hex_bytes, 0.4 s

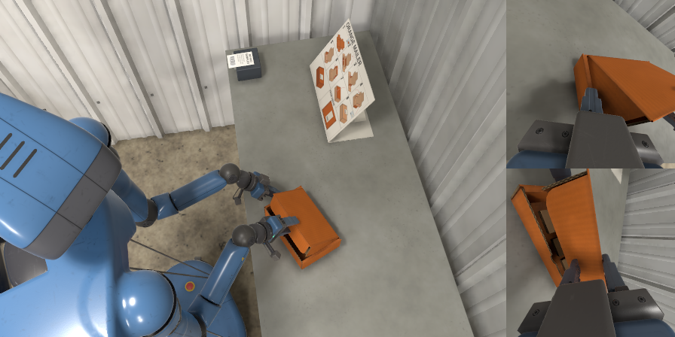R 35 1465 558, 66 64 39, 55 -77 33, 44. L -3 1528 704, 75 66 -8, 19 -32 -93, 0. Base. Camera 2404, -6 88 47, 100 6 0

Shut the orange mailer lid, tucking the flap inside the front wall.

7FE6D08625DB8018068A5800800800800800800FFA800800800
